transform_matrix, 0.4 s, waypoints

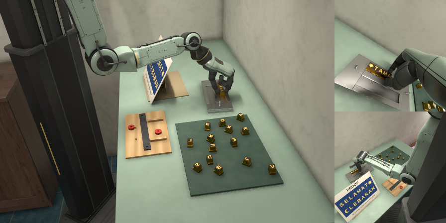R 411 380 38, 0 0 -100, 90 45 0, 8, tips 19 38 149, 21 76 150, 9 54 76, -13 51 67. Base. Camera 847 -740 757, -45 70 -56, 87 49 -8
matrix: -0.446 0.895 0.004 0.411 0.895 0.446 0.001 0.380 -0.001 0.004 -1.000 0.038; gripper: 0.008; thumb: 0.019 0.038 0.149; index: 0.021 0.076 0.150; middle: 0.009 0.054 0.076; ring: -0.013 0.051 0.067
base: 0.000 0.000 0.000

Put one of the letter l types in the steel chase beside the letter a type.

matrix: -0.445 0.895 0.006 0.411 0.895 0.445 0.010 0.380 0.007 0.010 -1.000 0.040; gripper: 0.014; thumb: 0.020 0.033 0.149; index: 0.020 0.079 0.150; middle: 0.009 0.054 0.081; ring: -0.013 0.050 0.073
